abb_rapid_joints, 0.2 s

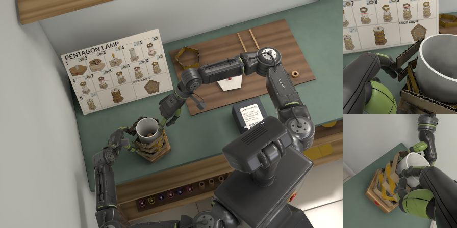R joints 84 36 -81 101 93 -60 -12, 471 -32 173, 0 0 -100, 28 96 0, 0, tips 33 78 95, 29 110 121, 6 40 65, -10 38 59, -22 38 54. L joints 71 46 -81 83 108 -42 8, 553 122 106, -25 -52 -82, -91 43 0, 68, tips 15 -6 125, 24 -89 125, 6 -89 125, -10 -41 66, -21 -40 59. Torso joints 386. Base. Camera -182 429 1740, 38 -27 -88, -71 -70 -9
T_ROB_R: MoveAbsJ [83.5,36.2,-80.6,100.7,92.6,-59.7,-11.5], vmax, fine, tool0;
T_ROB_R: g_MoveTo 0.0;
T_ROB_R: Set_thumb [32.9,78.0,94.8];
T_ROB_R: Set_index [28.8,109.9,121.3];
T_ROB_R: Set_middle [5.5,39.7,64.5];
T_ROB_R: Set_ring [-9.9,37.8,58.9];
T_ROB_R: Set_little [-21.9,37.9,54.1];
T_ROB_L: MoveAbsJ [71.2,46.2,-80.6,82.9,107.6,-42.1,8.4], vmax, fine, tool0;
T_ROB_L: g_MoveTo 68.3;
T_ROB_L: Set_thumb [15.2,-5.6,124.6];
T_ROB_L: Set_index [23.6,-89.0,125.5];
T_ROB_L: Set_middle [6.4,-88.8,125.3];
T_ROB_L: Set_ring [-10.3,-40.5,65.6];
T_ROB_L: Set_little [-21.4,-39.6,59.2];
Set_torso [386.1];
Set_base [0.0,0.0,0.0];

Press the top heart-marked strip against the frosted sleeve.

T_ROB_R: MoveAbsJ [83.6,36.0,-80.8,100.6,92.5,-59.9,-11.4], vmax, fine, tool0;
T_ROB_R: Set_thumb [33.2,78.4,94.6];
T_ROB_R: Set_index [28.6,108.5,121.9];
T_ROB_R: Set_middle [5.6,39.7,64.4];
T_ROB_R: Set_ring [-10.1,38.0,59.4];
T_ROB_R: Set_little [-21.7,38.0,54.0];
T_ROB_L: g_MoveTo 64.0;
T_ROB_L: Set_thumb [15.2,-7.3,124.6];
T_ROB_L: Set_index [23.3,-87.3,125.5];
T_ROB_L: Set_middle [6.0,-87.2,125.2];
T_ROB_L: Set_ring [-10.4,-40.5,65.2];
T_ROB_L: Set_little [-21.3,-38.6,59.5];
Set_base [0.0,0.1,0.0];
